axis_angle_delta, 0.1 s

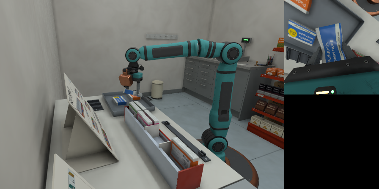R 466 -399 121, -2 -1 -100, -34 94 0, 63. Base. Camera 1144 365 455, -67 -67 -33, -72 70 3

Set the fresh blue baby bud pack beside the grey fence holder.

position: 0.0 2.5 0.4; rotation: 0.12 -0.47 -0.87 11.5; gripper: 6.2
base: 0.0 0.0 0.0
